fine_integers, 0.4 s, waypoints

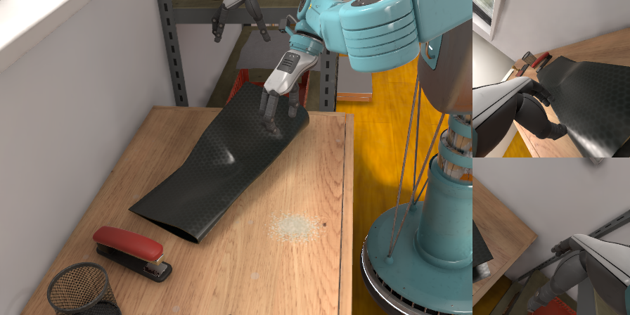R 566 42 961, 0 0 -100, 100 0 0, 96, tips 15 -12 123, 21 106 124, 4 106 125. L 444 280 890, 0 0 -100, -50 -87 0, 53, tips 15 -13 124, 22 -81 125, 4 -81 125. Camera 333 1090 1411, 20 -78 -60, -98 -20 -8
56600,4156,96134,22211,22213,-14,9600,1500,-1199,12308,2123,10561,12426,403,10631,12533,44398,28042,89017,-30362,8063,-33,5326,1490,-1282,12439,2152,-8118,12518,399,-8098,12515

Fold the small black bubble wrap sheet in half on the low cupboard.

56576,4146,96134,22210,22214,-7,9600,1500,-1198,12309,2123,10560,12426,403,10630,12534,43030,22671,85201,-30324,8261,-32,5316,1473,-1296,12440,2156,-8097,12517,396,-8077,12511
